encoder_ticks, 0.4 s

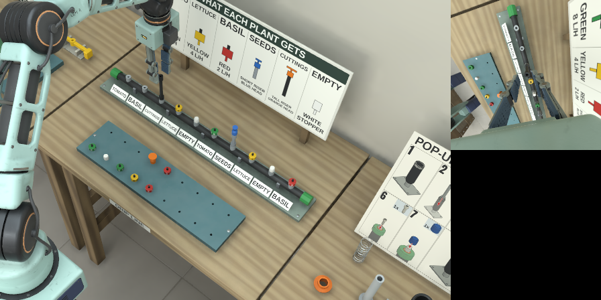R joints -33 49 -31 71 25 67 90, 618 160 167, 0 0 -100, 100 1 0, 34. Torso joints 417. Base. Camera -144 -575 1290, 49 33 -81, 62 -78 6
1677,2604,1698,2852,2327,2810,3077,34,417,0,0,2048

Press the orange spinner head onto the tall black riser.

1640,2496,1667,3095,2326,2693,3004,34,416,0,0,2048
